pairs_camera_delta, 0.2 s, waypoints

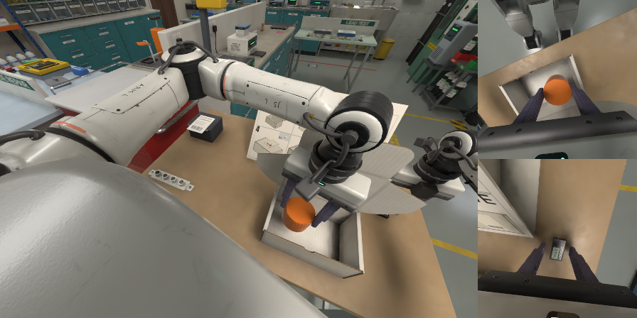R 461 147 519, 0 67 74, 91 31 -28, 62. L 148 127 397, 0 67 74, -80 -45 40, 69. Base. Head 37 48. Camera 505, 0 -67 -74

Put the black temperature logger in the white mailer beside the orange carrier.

R: position x=+0 y=+5 z=+6 rotation rx=+0.1 ry=-0.1 rz=-0.1 | L: position x=+0 y=+25 z=+28 rotation rx=+0.1 ry=+0.1 rz=-0.1 grip=-9 | base forward=+0 left=+0 turn_left=+0.0 | head pan=+0.0 tilt=-0.1
